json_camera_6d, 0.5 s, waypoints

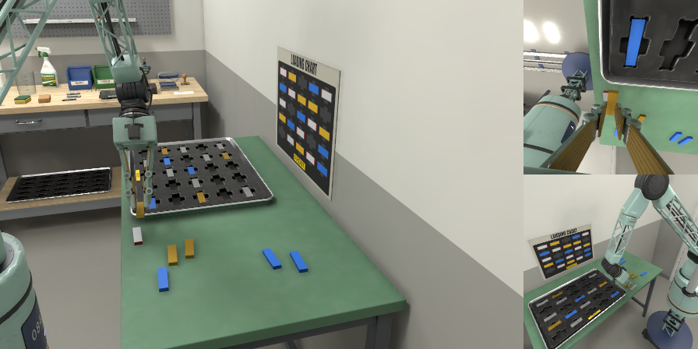R -347 75 1270, 12 97 -21, 98 -8 19, 21. Base. Camera 651, 0 -92 -39
{"arm": {"position": [-0.347, 0.075, 1.270], "rotation": [-0.170, 0.225, 0.959, 0.978, -0.077, 0.191], "gripper": 0.021}, "base": [0.000, 0.000, 0.000]}

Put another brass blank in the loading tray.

{"arm": {"position": [-0.384, -0.002, 1.453], "rotation": [-0.200, 0.214, 0.956, 0.970, -0.095, 0.224], "gripper": 0.010}, "base": [0.000, 0.000, 0.000]}
